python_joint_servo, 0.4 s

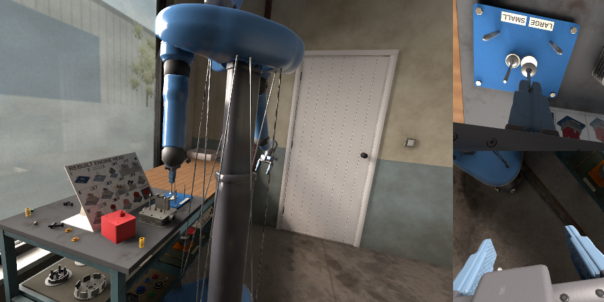R joints 56 27 58 9 -107 -157, 348 -552 122, -8 40 -91, 98 21 0, 94. L joints -17 -21 119 -2 -97 59, 298 156 128, 2 3 -100, -67 74 1, 4. Torso joints 831. Base. Camera -866 498 527, 85 -50 -17, -50 -86 8
right.servo_j([0.978, 0.479, 1.004, 0.159, -1.871, -2.742])
right.gripper.move(0.094)
left.servo_j([-0.301, -0.371, 2.080, -0.036, -1.694, 1.030])
left.gripper.move(0.004)
torso.move(0.831)
base.move(0.000, 0.000, 0.000)

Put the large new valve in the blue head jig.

left.servo_j([-0.299, -0.378, 2.067, -0.032, -1.668, 1.033])
left.gripper.move(0.000)
